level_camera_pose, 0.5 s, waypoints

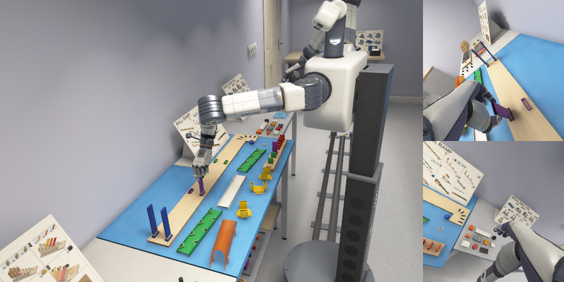R 440 509 1810, 0 100 0, -81 0 58, 96, tips 15 -12 123, 21 106 124, 4 106 125, -13 107 122, -28 104 102. L -120 739 1209, -1 100 -1, 40 1 92, 13, tips 15 -28 124, 15 -66 125, 6 -45 63, -10 -43 56, -22 -42 51. Base. Camera 842, -4 42 91, 100 9 0
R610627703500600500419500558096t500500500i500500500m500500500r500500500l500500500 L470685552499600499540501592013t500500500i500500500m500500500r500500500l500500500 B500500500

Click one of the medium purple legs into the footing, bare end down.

R610627702 L471680553499600499540501592025t500508500i500492500m500501506r501503505l500502504
